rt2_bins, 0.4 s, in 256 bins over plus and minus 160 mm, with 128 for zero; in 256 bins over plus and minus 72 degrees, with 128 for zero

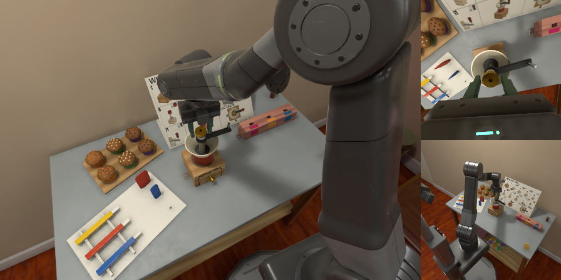R 550 145 230, 0 0 -100, -7 -100 0, 46. Base. Camera 116 281 764, 58 -22 -79, -38 -93 -1

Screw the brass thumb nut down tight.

0 128 128 128 128 127 147 183 128 128 128
